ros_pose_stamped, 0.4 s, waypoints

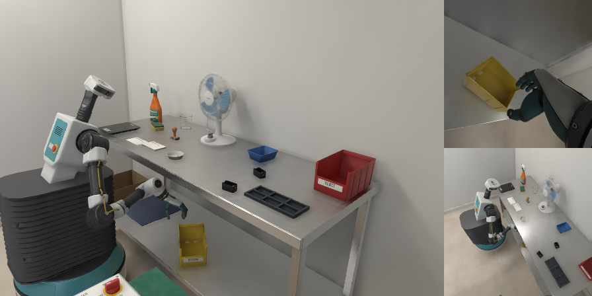R 435 -382 470, -3 -8 -100, 89 -47 2, 60, tips 15 9 124, 21 84 125, 4 85 125, -13 85 122, -28 87 109. Camera -483 -1653 1414, 66 67 -33, 72 -70 3
pose: {position: {x: 0.4348, y: -0.3822, z: 0.4697}, orientation: {x: 0.855, y: 0.516, z: -0.032, w: 0.029}}
gripper: {position: 0.0598}
thumb: {thumb_x: 0.0145, thumb_y: 0.0094, thumb_z: 0.1245}
index: {index_x: 0.0207, index_y: 0.0841, index_z: 0.1253}
middle: {middle_x: 0.0041, middle_y: 0.0845, middle_z: 0.1254}
ring: {ring_x: -0.0126, ring_y: 0.0846, ring_z: 0.1219}
little: {little_x: -0.0280, little_y: 0.0866, little_z: 0.1091}

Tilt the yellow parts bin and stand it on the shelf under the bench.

finished: true
